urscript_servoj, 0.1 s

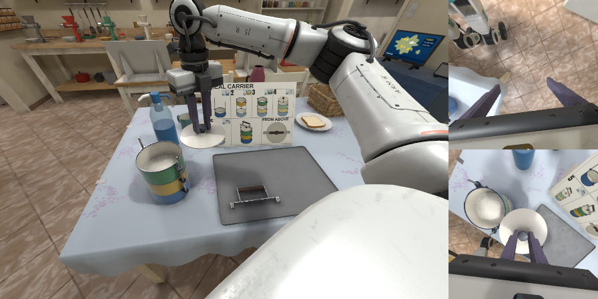R joints 108 42 -93 86 -77 101 45, 504 -244 1030, 0 0 -100, -2 -100 0, 27. L joints 103 75 -84 106 98 -107 32, 400 401 1008, 0 0 -100, 0 100 0, 128. Torso joints 330. Base. Head -37 42. Camera 137 -51 1306, 59 -45 -67, -60 -80 0
servoj([1.8926, 0.7378, -1.6242, 1.4965, -1.3433, 1.7549, 0.7897]) # right
rq_move(202) # right
servoj([1.7952, 1.3090, -1.4712, 1.8428, 1.7156, -1.8593, 0.5595]) # left
rq_move(0) # left
set_torso([0.330])
set_base([0.000, 0.000, 0.0000])
set_head([-0.6474, 0.7326])

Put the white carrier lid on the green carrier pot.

servoj([1.8961, 0.5944, -1.6061, 1.3903, -1.3306, 1.7633, 0.8300]) # right
rq_move(254) # right
servoj([1.7951, 1.3100, -1.4711, 1.8424, 1.7164, -1.8585, 0.5584]) # left
set_base([0.000, 0.000, -0.0001])
set_head([-0.6458, 0.7327])
